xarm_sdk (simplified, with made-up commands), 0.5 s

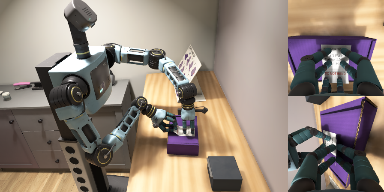R 449 15 940, 77 6 -64, -64 -6 -77, 0, tips 18 -7 129, 19 8 130, -19 6 130, -19 -9 130. L 521 10 935, 4 0 -100, 3 -100 0, 21, tips 19 19 131, 19 -19 131, -19 -19 131, -19 19 131. Base. Camera 526 -848 1643, -21 84 -51, 98 19 -9
right.set_servo_cartesian([449.2, 15.0, 940.4, -129.8, -0.2, -85.3])
right.set_gripper_position(0)
right.move_thumb(18.1, -7.4, 129.0)
right.move_index(18.6, 8.0, 130.1)
right.move_middle(-18.6, 5.5, 129.8)
right.move_ring(-18.6, -8.7, 129.5)
left.set_servo_cartesian([520.7, 10.1, 934.7, 179.8, -2.2, 1.8])
left.set_gripper_position(160)
left.move_thumb(18.7, 18.6, 131.1)
left.move_index(18.6, -18.6, 130.9)
left.move_middle(-18.6, -18.7, 130.7)
left.move_ring(-18.6, 18.8, 130.9)
base.move(0.0, 0.0, 0.0)

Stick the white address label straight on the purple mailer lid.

right.set_servo_cartesian([450.5, 14.8, 947.5, -129.8, 0.1, -88.8])
right.set_gripper_position(150)
right.move_thumb(18.1, -16.5, 131.0)
right.move_index(18.6, 18.9, 131.2)
right.move_middle(-18.6, 20.5, 130.7)
right.move_ring(-18.6, -16.4, 130.0)
left.set_servo_cartesian([520.4, 10.1, 919.3, 179.9, -2.1, 1.9])
left.set_gripper_position(189)
left.move_thumb(18.2, 20.1, 131.9)
left.move_index(18.6, -20.2, 131.8)
left.move_middle(-18.6, -20.3, 133.3)
left.move_ring(-18.6, 19.7, 132.9)
